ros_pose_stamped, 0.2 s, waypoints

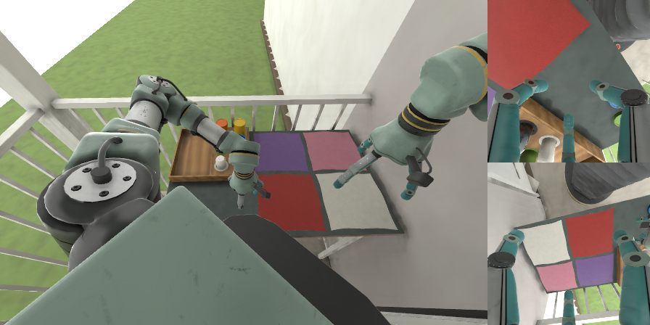R 453 -13 341, 0 0 -100, 0 100 0, 142, tips 0 -82 147, 71 41 147, -71 41 147. L 316 257 88, 0 0 -100, -87 -49 0, 74, tips 0 45 146, 39 -23 147, -39 -23 146. Base. Head 41 53. Camera 79 50 702, 45 40 -80, 66 -75 0
right_pose: {position: {x: 0.4525, y: -0.0126, z: 0.3412}, orientation: {x: -0.001, y: -1.000, z: 0.000, w: 0.002}}
right_gripper: {position: 0.1421}
right_thumb: {thumb_x: 0.0000, thumb_y: -0.0818, thumb_z: 0.1467}
right_index: {index_x: 0.0707, index_y: 0.0408, index_z: 0.1467}
right_middle: {middle_x: -0.0707, middle_y: 0.0408, middle_z: 0.1467}
left_pose: {position: {x: 0.3156, y: 0.2565, z: 0.0880}, orientation: {x: -0.863, y: 0.505, z: 0.002, w: 0.000}}
left_gripper: {position: 0.0736}
left_thumb: {thumb_x: 0.0000, thumb_y: 0.0448, thumb_z: 0.1461}
left_index: {index_x: 0.0388, index_y: -0.0226, index_z: 0.1465}
left_middle: {middle_x: -0.0386, middle_y: -0.0227, middle_z: 0.1463}
base: {forward: 0.0000, left: 0.0000, turn_left: 0.000}
head: {pan: 0.719, tilt: 0.921}

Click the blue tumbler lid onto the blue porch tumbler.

right_pose: {position: {x: 0.4525, y: -0.0126, z: 0.3412}, orientation: {x: -0.002, y: -1.000, z: 0.000, w: 0.001}}
left_pose: {position: {x: 0.2938, y: 0.2238, z: 0.0650}, orientation: {x: -0.852, y: 0.524, z: 0.002, w: 0.000}}
left_gripper: {position: 0.0742}
left_thumb: {thumb_x: 0.0000, thumb_y: 0.0451, thumb_z: 0.1461}
left_index: {index_x: 0.0390, index_y: -0.0228, index_z: 0.1465}
left_middle: {middle_x: -0.0384, middle_y: -0.0226, middle_z: 0.1463}
head: {pan: 0.717, tilt: 0.920}
